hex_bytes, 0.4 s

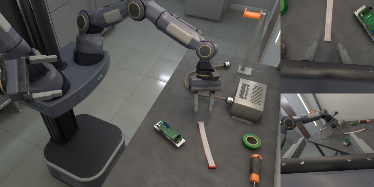R -247 412 515, 94 9 32, 27 33 -90, 110. L 241 655 611, 0 89 -46, -100 0 -1, 45. Camera 1576, 0 69 73, 100 0 0

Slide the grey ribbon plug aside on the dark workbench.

8008008008008008000007C880096C7E97F4800976
